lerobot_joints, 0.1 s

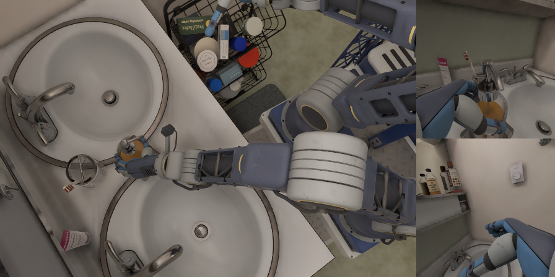R joints 75 -26 -6 145 95 46 -49, 411 -389 394, 90 9 -42, 17 -97 16, 81, tips 13 -10 103, 18 89 104, 3 90 105, -11 90 102. L joints -38 38 3 113 3 -29 57, 655 -287 112, 7 -74 -66, -100 -8 -1, 61, tips 13 -4 105, 17 -76 106, 3 -78 105, -11 -76 102. Torso joints 426. Camera 579 -43 964, -12 -20 -97, -87 49 1
{"right_j1.pos": 75.5, "right_j2.pos": -26.5, "right_j3.pos": -5.7, "right_j4.pos": 144.8, "right_j5.pos": 95.2, "right_j6.pos": 46.0, "right_j7.pos": -49.5, "right_grip.pos": 100, "right_thumb_x.pos": 12.5, "right_thumb_y.pos": -10.3, "right_thumb_z.pos": 103.3, "right_index_x.pos": 17.8, "right_index_y.pos": 89.0, "right_index_z.pos": 104.3, "right_middle_x.pos": 3.3, "right_middle_y.pos": 89.6, "right_middle_z.pos": 105.3, "right_ring_x.pos": -10.6, "right_ring_y.pos": 89.9, "right_ring_z.pos": 102.2, "left_j1.pos": -37.5, "left_j2.pos": 38.0, "left_j3.pos": 3.3, "left_j4.pos": 113.0, "left_j5.pos": 2.7, "left_j6.pos": -29.4, "left_j7.pos": 57.3, "left_grip.pos": 75, "left_thumb_x.pos": 13.0, "left_thumb_y.pos": -3.8, "left_thumb_z.pos": 104.7, "left_index_x.pos": 17.1, "left_index_y.pos": -76.2, "left_index_z.pos": 105.5, "left_middle_x.pos": 2.9, "left_middle_y.pos": -77.7, "left_middle_z.pos": 105.1, "left_ring_x.pos": -10.7, "left_ring_y.pos": -76.1, "left_ring_z.pos": 102.1, "t1.pos": 426.3}

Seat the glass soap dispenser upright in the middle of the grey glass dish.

{"right_j1.pos": 75.5, "right_j2.pos": -26.4, "right_j3.pos": -5.7, "right_j4.pos": 144.9, "right_j5.pos": 95.2, "right_j6.pos": 46.0, "right_j7.pos": -49.5, "right_grip.pos": 100, "right_thumb_x.pos": 12.5, "right_thumb_y.pos": -10.3, "right_thumb_z.pos": 103.3, "right_index_x.pos": 17.8, "right_index_y.pos": 89.0, "right_index_z.pos": 104.3, "right_middle_x.pos": 3.3, "right_middle_y.pos": 89.6, "right_middle_z.pos": 105.3, "right_ring_x.pos": -10.6, "right_ring_y.pos": 89.9, "right_ring_z.pos": 102.2, "left_j1.pos": -37.4, "left_j2.pos": 38.4, "left_j3.pos": 3.4, "left_j4.pos": 113.1, "left_j5.pos": 2.6, "left_j6.pos": -30.0, "left_j7.pos": 57.3, "left_grip.pos": 57, "left_thumb_x.pos": 15.5, "left_thumb_y.pos": -50.7, "left_thumb_z.pos": 91.7, "left_index_x.pos": 16.5, "left_index_y.pos": -49.1, "left_index_z.pos": 102.7, "left_middle_x.pos": 4.1, "left_middle_y.pos": -60.7, "left_middle_z.pos": 103.1, "left_ring_x.pos": -9.7, "left_ring_y.pos": -68.1, "left_ring_z.pos": 102.0, "t1.pos": 426.5}
